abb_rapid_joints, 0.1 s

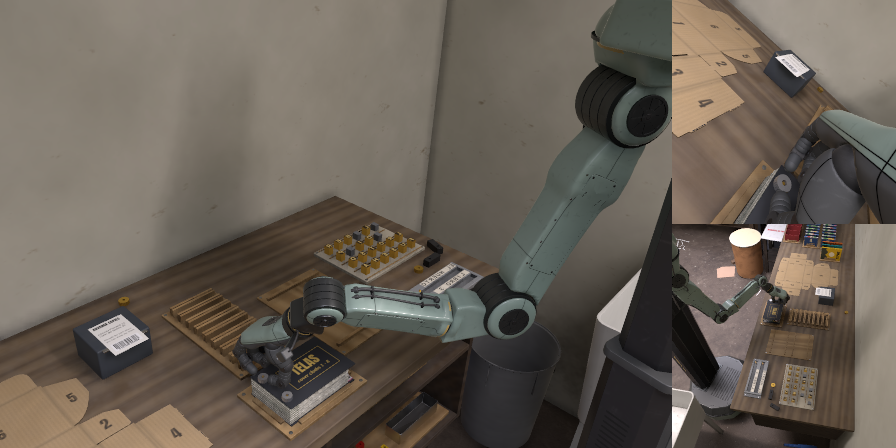R joints -66 15 89 -26 -77 44, 382 505 50, 1 0 -100, 93 37 1, 15, tips 22 32 129, 23 81 131, 8 52 89, -13 48 80. Torso joints 756. Base. Camera -426 928 899, 71 -52 -48, -57 -82 3
MoveAbsJ [-66.2,14.9,89.3,-25.9,-76.9,44.2], vmax, fine, tool0;
g_MoveTo 14.9;
Set_thumb [22.3,32.4,128.7];
Set_index [22.9,80.5,130.5];
Set_middle [7.7,52.4,89.4];
Set_ring [-13.3,48.1,79.8];
Set_torso [756.4];
Set_base [0.0,0.0,0.0];

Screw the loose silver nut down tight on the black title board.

MoveAbsJ [-66.2,14.9,89.3,-25.9,-77.0,44.4], vmax, fine, tool0;
g_MoveTo 8.7;
Set_thumb [22.3,37.4,128.7];
Set_index [23.9,75.5,130.5];
Set_middle [8.2,52.7,89.5];
Set_ring [-13.3,48.1,79.1];
